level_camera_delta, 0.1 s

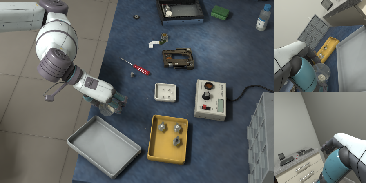R -665 1030 487, 86 48 19, 39 -35 -85, 119, tips 21 -14 152, 30 130 154, 6 130 155. L -16 1215 980, 34 91 21, -90 26 34, 45, tips 22 -23 153, 30 -89 155, 5 -89 154. Camera 1296, 5 76 65, 100 -7 0

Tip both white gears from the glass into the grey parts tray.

R500500500 L498502481516507495485t501481496i499514497m500506498
